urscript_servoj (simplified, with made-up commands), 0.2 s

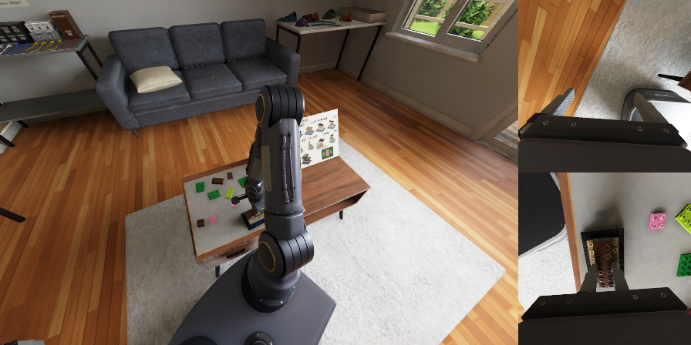R joints 20 32 -14 131 -54 12 -48, 287 -334 506, 0 0 -100, 94 -35 0, 24. L joints 27 29 -5 97 -21 46 -17, 421 437 597, 0 0 -100, 0 -100 0, 110. Torso joints 227. Base. Head -49 50. Camera 23 -57 1244, 42 -48 -77, -75 -66 0
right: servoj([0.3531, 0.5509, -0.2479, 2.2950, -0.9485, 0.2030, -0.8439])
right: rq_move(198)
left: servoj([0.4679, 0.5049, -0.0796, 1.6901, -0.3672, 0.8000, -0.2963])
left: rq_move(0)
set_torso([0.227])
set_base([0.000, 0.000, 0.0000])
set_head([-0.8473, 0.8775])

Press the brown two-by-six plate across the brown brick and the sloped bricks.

right: servoj([0.3378, 0.5759, -0.2718, 2.2900, -0.9614, 0.1789, -0.8272])
right: rq_move(254)
set_base([0.000, 0.000, 0.0002])
